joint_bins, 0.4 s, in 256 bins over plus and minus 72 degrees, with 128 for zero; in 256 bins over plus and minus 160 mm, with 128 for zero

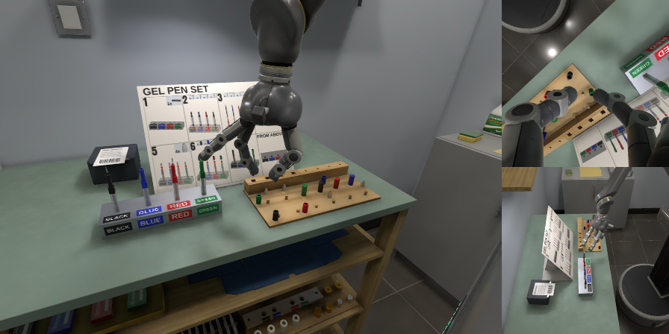R joints 55 42 46 119 -57 43 -21, 519 -122 144, 5 4 -100, 85 52 6, 22, tips 0 -24 176, 30 125 157, 0 21 178, -30 125 157. Torso joints 867. Camera 169 194 389, 69 -56 -46, -62 -79 3

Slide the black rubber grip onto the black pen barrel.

125 137 115 130 117 114 139 38 128 128 128 128 128 128 128 128 128 128 128 128 129
